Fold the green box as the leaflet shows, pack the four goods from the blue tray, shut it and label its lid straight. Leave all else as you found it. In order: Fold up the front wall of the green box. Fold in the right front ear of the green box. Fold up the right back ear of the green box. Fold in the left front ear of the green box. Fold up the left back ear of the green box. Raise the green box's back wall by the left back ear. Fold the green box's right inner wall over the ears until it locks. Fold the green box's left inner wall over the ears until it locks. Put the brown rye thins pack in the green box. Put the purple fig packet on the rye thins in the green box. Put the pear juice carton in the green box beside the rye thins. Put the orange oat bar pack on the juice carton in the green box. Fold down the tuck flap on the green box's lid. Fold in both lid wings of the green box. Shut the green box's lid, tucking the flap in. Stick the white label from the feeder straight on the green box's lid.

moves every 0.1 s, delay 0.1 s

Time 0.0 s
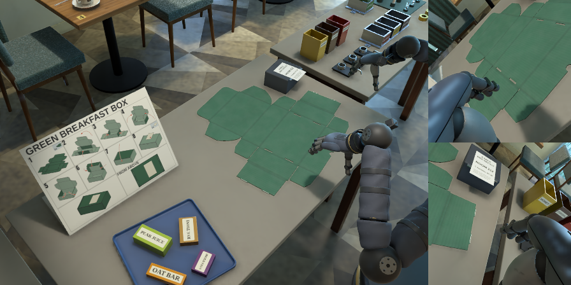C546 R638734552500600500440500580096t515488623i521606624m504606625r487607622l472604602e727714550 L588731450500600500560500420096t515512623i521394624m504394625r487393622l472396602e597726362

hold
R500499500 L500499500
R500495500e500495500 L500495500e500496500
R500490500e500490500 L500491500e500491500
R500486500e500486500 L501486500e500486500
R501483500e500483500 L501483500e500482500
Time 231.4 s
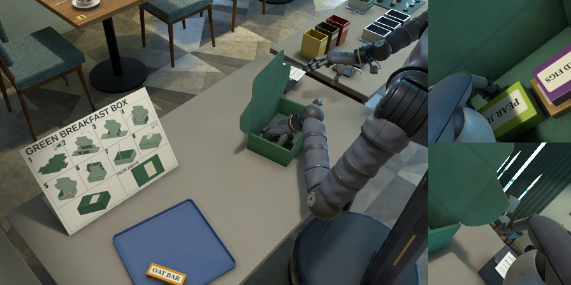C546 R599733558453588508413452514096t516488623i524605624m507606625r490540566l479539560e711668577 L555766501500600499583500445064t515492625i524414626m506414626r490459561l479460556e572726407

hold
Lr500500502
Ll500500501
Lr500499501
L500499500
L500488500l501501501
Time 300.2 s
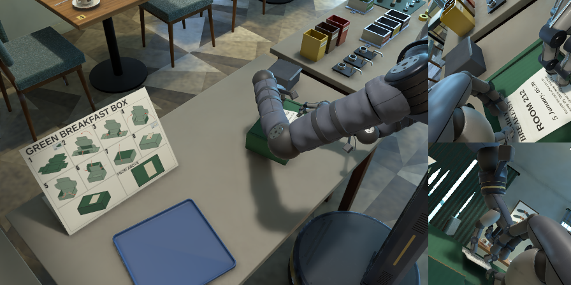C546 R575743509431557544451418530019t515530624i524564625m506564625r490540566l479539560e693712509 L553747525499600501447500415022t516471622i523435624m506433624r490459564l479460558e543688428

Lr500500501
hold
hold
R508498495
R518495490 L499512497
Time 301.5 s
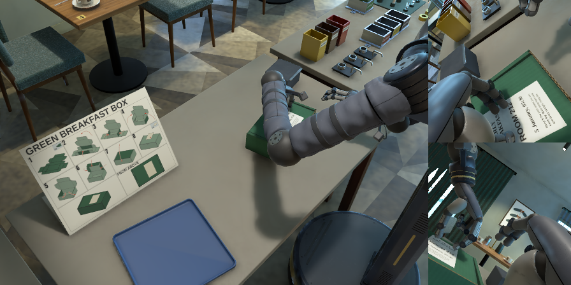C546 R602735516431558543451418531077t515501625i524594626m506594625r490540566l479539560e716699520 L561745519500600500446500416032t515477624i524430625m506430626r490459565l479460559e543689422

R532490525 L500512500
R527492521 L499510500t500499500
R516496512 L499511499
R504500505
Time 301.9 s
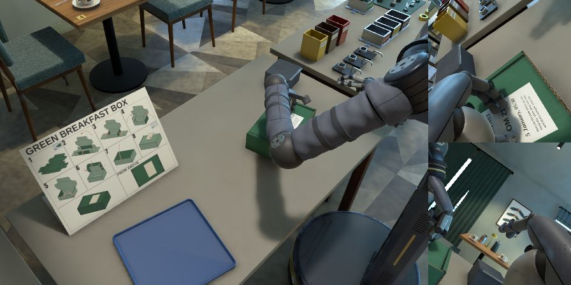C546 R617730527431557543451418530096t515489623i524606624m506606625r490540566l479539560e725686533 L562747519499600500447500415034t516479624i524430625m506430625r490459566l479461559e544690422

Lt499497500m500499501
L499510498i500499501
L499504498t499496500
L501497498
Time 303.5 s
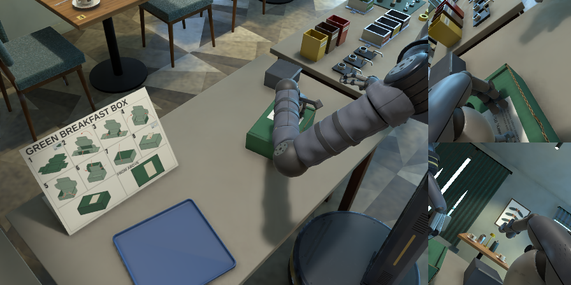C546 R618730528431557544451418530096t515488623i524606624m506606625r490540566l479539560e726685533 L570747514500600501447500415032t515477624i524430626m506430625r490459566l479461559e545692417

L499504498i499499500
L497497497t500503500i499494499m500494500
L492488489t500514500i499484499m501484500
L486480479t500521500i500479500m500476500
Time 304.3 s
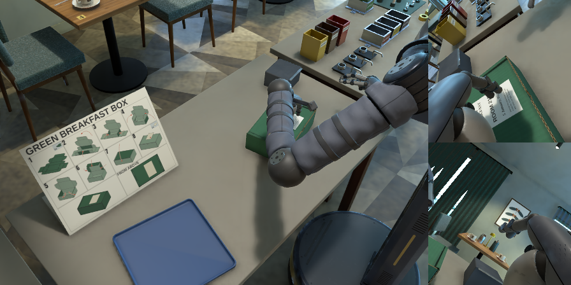C546 R618730528431557544451418530096t515488623i524606624m506606625r490540566l479539560e726685533 L561737499500600500447500415095t515508624i524399626m506397626r490459566l479461559e540685403

L471484460i500496499
L469487461
L467490461
L466491462
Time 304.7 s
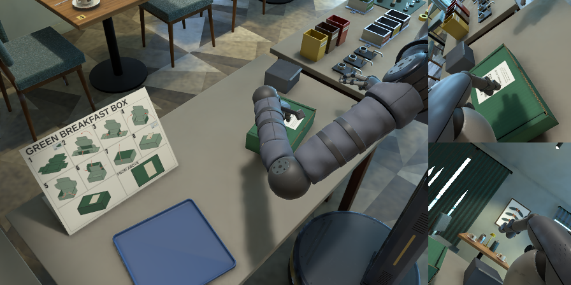C546 R618730528431557544451418531096t515488623i524606624m506606625r490540566l479539560e726686533 L549731484500600500447500415096t515512623i524394624m506393626r490459566l479461559e538674386

L469493465
L475495471
L486497484
L495499495
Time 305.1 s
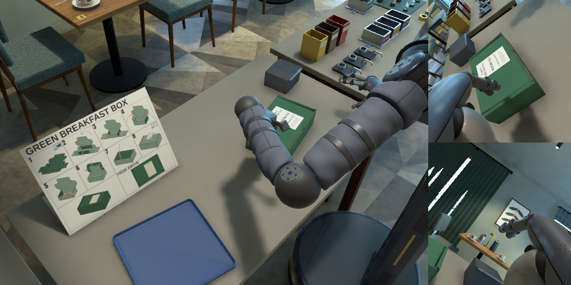C546 R618730528431557544451418530096t515488623i524606624m506606625r490540566l479539560e726686533 L535727468500600500447500416096t515513623i524394624m506393626r490459566l479461559e540666375

L499500500
hold
hold
hold
R501499499
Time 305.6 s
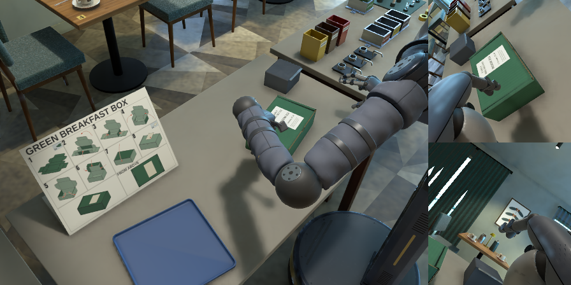C546 R618730528431558544451418531096t515488623i524606624m506606625r490540566l479539560e726686533 L535727468500600500446500416096t515513623i524394624m506393626r490459566l479461559e540665374

R502499499 L501501500
R502500499
hold
hold
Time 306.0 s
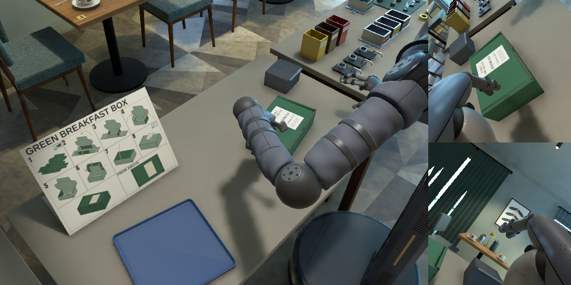C546 R618730528431558544451418531096t515488623i524606624m506606625r490540566l479539560e726685533 L535727467500600500446500416096t515513623i524394624m506393626r490459566l479461559e540665374

hold
hold
hold
hold
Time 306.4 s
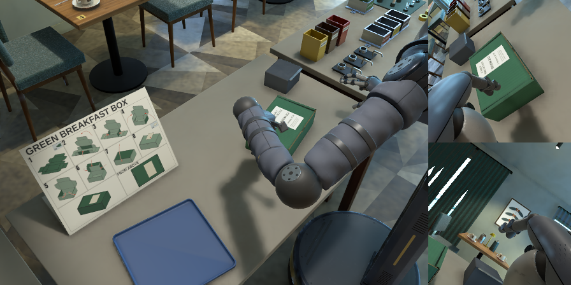C546 R618730528431558544451418531096t515488623i524606624m506606625r490540566l479539560e726685533 L535727467500600500446500416096t515513623i524394624m506393626r490459566l479461559e540665374

hold
hold
hold
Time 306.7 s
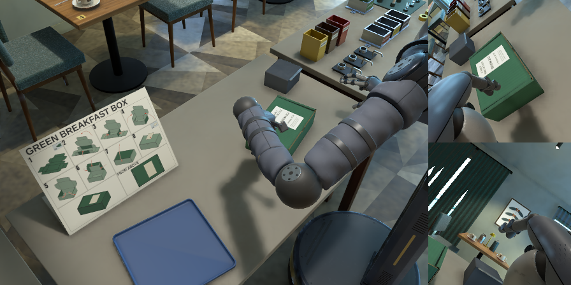C546 R618730528431558544451418531096t515488623i524606624m506606625r490540566l479539560e726685533 L535727467500600500446500416096t515513623i524394624m506393626r490459566l479461559e540665374

hold
hold
hold
hold
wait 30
done
